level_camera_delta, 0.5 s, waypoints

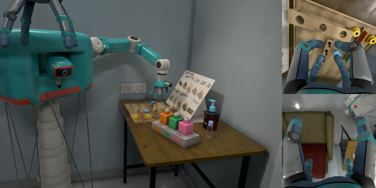R -193 6 410, 0 100 0, 54 0 84, 126, tips 0 -73 123, 72 0 123, 0 72 123, -72 0 123. L 134 346 1211, -1 100 1, -21 0 -98, 36, tips 0 25 123, 24 0 123, 0 -25 123, -25 0 123. Base. Camera 1222, 1 26 97, 100 -3 0

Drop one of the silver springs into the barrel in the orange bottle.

R500500500 L452539652500519499501t500500500i500500500m500500500r499500500 B500500500
